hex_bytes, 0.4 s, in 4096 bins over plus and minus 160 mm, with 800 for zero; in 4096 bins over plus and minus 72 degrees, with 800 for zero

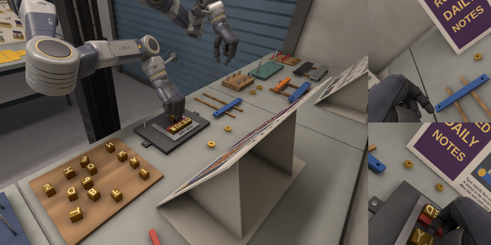R -16 418 610, 0 100 0, 74 0 -67, 8, tips 15 30 124, 15 62 125, 7 45 62, -10 42 56, -22 42 51. L 164 283 808, -2 100 3, -74 -3 67, 10, tips 15 -29 124, 15 -65 125, 6 -43 74, -10 -40 66, -21 -39 60. Base. Camera 1305, 3 59 81, 100 -5 0

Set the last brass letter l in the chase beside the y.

80C7FD7FD800800800FFF7ED7458327E788F8348008008008008008008008008008048007FF800800800E68800800800800800800800800800800800800800800800800800800
